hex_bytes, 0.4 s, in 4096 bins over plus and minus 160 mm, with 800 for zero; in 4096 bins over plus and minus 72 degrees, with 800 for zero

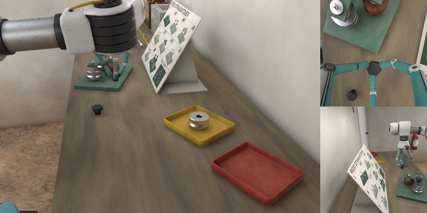R -156 386 989, 0 100 1, 96 0 -27, 24, tips 0 -18 198, 16 11 198, -17 8 199. Base. Camera 465, 0 46 89, 100 0 0

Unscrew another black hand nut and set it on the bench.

57AA1E9827FC7F9CE8DDA8008008008008008008088157F7800800800
